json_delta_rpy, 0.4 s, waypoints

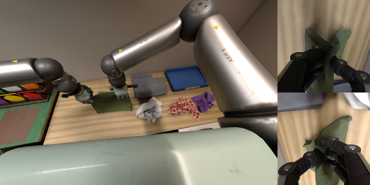R 453 73 950, 24 2 -97, -97 -8 -24, 4, tips 0 -12 144, 23 0 144, 0 10 146, -23 3 145. L 433 278 951, 23 2 -97, 97 7 23, 3, tips 0 18 144, 23 5 144, 0 -4 146, -23 1 144. Base. Head -5 58. Camera 124 -3 1483, 52 -5 -85, -9 -100 0

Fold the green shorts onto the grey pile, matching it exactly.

{"right": {"position": {"x": 0.0, "y": 0.0, "z": 50.0}, "rotation": {"roll": -0.1, "pitch": -0.4, "yaw": -0.1}, "grip": 0.00, "thumb": {"thumb_x": 0.0, "thumb_y": 22.7, "thumb_z": -12.5}, "index": {"index_x": 0.0, "index_y": -9.2, "index_z": -4.6}, "middle": {"middle_x": 0.0, "middle_y": -14.1, "middle_z": -6.1}, "ring": {"ring_x": 0.0, "ring_y": -9.8, "ring_z": -5.2}}, "left": {"position": {"x": 0.0, "y": 0.0, "z": 50.0}, "rotation": {"roll": 0.5, "pitch": -5.7, "yaw": 0.3}, "grip": 0.00, "thumb": {"thumb_x": 0.0, "thumb_y": -23.4, "thumb_z": -11.4}, "index": {"index_x": 0.0, "index_y": 9.4, "index_z": -5.5}, "middle": {"middle_x": 0.0, "middle_y": 15.2, "middle_z": -7.6}, "ring": {"ring_x": 0.0, "ring_y": 9.4, "ring_z": -5.0}}, "base": {"forward": 0.2, "left": 0.0, "turn_left": 0.0}}
